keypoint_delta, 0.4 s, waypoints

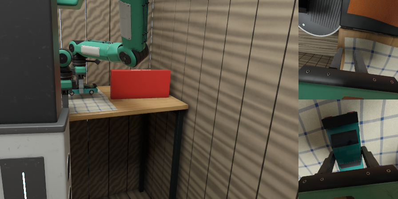R -336 325 1255, 1 100 0, 39 0 -92, 65. L -334 343 1014, 1 100 -1, -40 1 91, 28. Base. Camera 373, 1 28 96, 100 -5 0

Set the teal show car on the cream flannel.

R503528494493500517508500482 L501500500499500500499500500 B500500500
